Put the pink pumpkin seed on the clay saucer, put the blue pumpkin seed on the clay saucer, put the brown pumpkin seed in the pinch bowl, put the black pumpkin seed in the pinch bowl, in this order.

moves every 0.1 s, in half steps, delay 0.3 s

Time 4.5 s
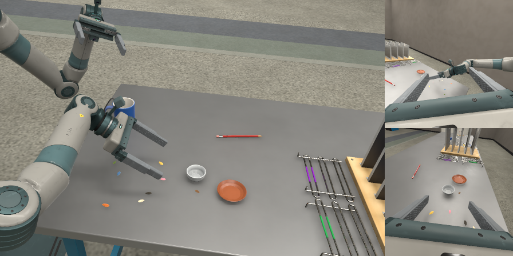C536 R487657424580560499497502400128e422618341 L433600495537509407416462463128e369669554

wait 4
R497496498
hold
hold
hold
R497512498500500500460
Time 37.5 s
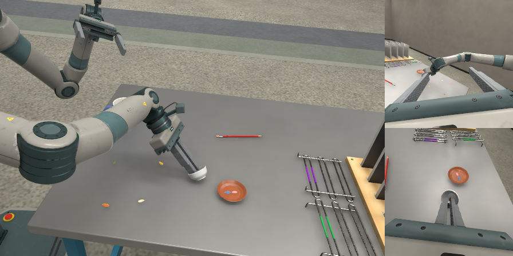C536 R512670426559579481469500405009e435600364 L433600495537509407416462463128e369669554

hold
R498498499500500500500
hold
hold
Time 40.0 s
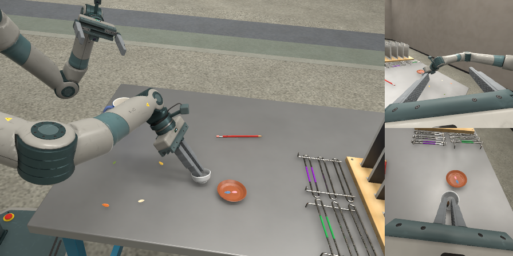C536 R515668423559579481469500405013e435599362 L433600495537509407416462463128e369669554

R502492492
R504490493
R505490491
R504490493
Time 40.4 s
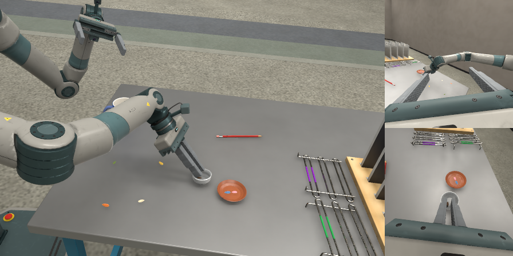C536 R515667422559579481469500405013e435598362 L433600495537509407416462463128e369669554

R502490492
R502490492
R501492494
hold
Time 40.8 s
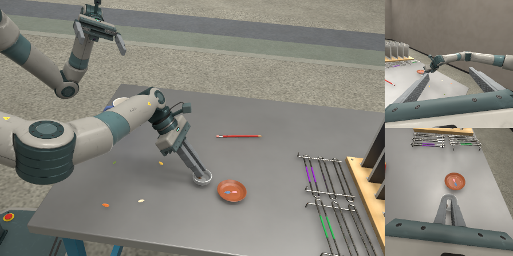C536 R517666421559579481469500405013e435598361 L433600495537509407416462463128e369669554

hold
R498498499
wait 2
R496486500
R490470501499500495500
R476442504497500486500
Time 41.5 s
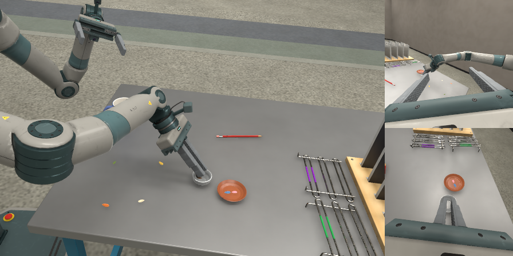C536 R517665421559579481469500405013e435597361 L433600495537509407416462463128e369669554

R462424510494500480540e502464489
R457420509493500477540
R462430510494500480540
R473450507495500485540
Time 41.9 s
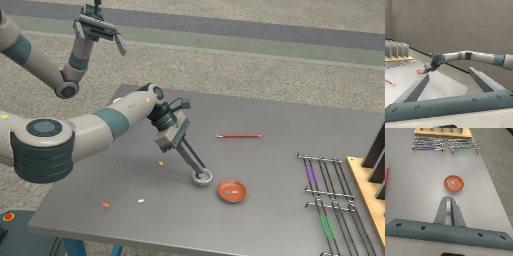C536 R515660422562576480470500405016e435594359 L433600495537509407416462463128e369669554

R482468503497500493529
R490484501
hold
hold
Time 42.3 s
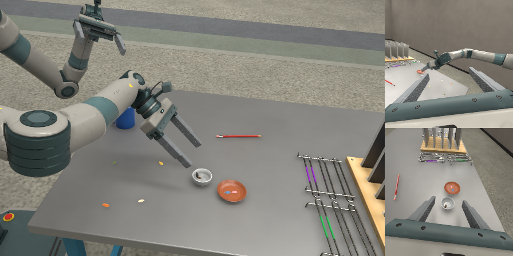C536 R509649424570568478470500405100e435589358 L433600495537509407416462463128e369669554

hold
hold
R497498498
hold
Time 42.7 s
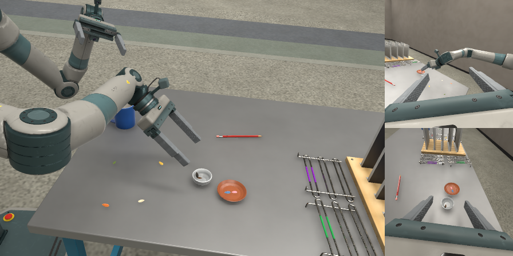C536 R508647424570567478470500405100e435589359 L433600495537509407416462463128e369669554

hold
hold
hold
hold
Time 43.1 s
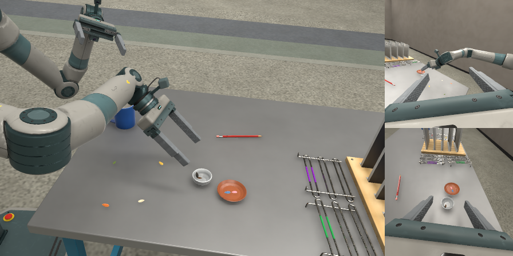C536 R508647424570567478470500405100e435589359 L433600495537509407416462463128e369669554

hold
hold
hold
hold
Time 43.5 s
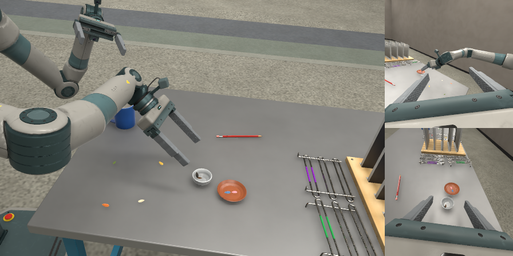C536 R508647424570567478470500405100e435589359 L433600495537509407416462463128e369669554

done
